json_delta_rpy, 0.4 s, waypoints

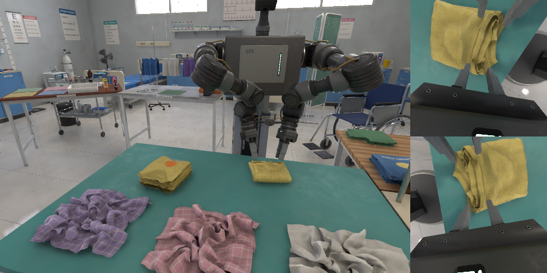R 345 -38 827, 27 22 -94, 96 -3 27, 37. L 346 71 827, 27 -22 -94, -96 -4 -27, 37. Base. Camera 1255 -196 1277, -93 -6 -37, -6 100 0

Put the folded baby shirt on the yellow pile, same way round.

{"right": {"position": {"x": -0.4, "y": -2.1, "z": 11.5}, "rotation": {"roll": -0.8, "pitch": 10.0, "yaw": 0.8}}, "left": {"position": {"x": -1.7, "y": 1.1, "z": 11.8}, "rotation": {"roll": 1.1, "pitch": 9.8, "yaw": -0.9}}, "base": {"forward": -0.1, "left": 0.0, "turn_left": 0.0}}
